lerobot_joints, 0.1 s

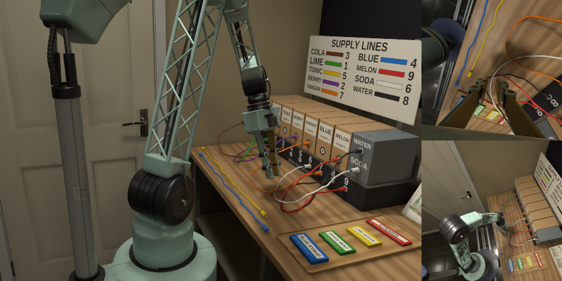R joints 53 16 131 -30 42 130, 233 -460 130, -31 -14 -94, 36 -93 2, 25. Torso joints 24. Base. Camera -791 156 638, 89 -32 -32, -33 -94 2
{"j1.pos": 53.2, "j2.pos": 15.7, "j3.pos": 130.9, "j4.pos": -30.0, "j5.pos": 42.0, "j6.pos": 129.8, "grip.pos": 14, "t1.pos": 24.0, "forward.pos": 0.0, "left.pos": 0.0, "turn_left.pos": 0.0}

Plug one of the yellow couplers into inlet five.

{"j1.pos": 54.5, "j2.pos": 15.6, "j3.pos": 133.3, "j4.pos": -27.4, "j5.pos": 42.8, "j6.pos": 135.8, "grip.pos": 14, "t1.pos": 24.0, "forward.pos": 0.1, "left.pos": 0.0, "turn_left.pos": 0.0}
